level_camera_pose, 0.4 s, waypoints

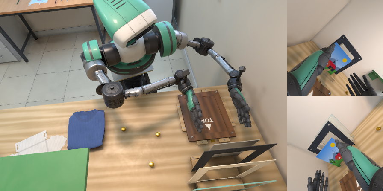R 262 707 391, 90 12 -41, -43 20 -88, 28, tips 56 104 74, 26 141 101, 5 154 102, -18 145 98, -40 121 88. L 341 728 401, -80 2 -60, -60 -1 80, 28, tips 56 -104 74, 26 -141 101, 5 -154 102, -17 -145 98, -40 -121 88. Base. Camera 922, -5 82 57, 100 6 0
R565677348590512459457520412028t500500500i500500500m500500500r500500500l500500500 L585682350420502440440499580028t500500500i500500500m500500500r500500500l500500500 B500500500

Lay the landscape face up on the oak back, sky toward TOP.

R567686338591513459458520412029t500500501i501503496r500499500l500502497 L587691341420502440440498580028t500501501i501497496m500501501l500498498
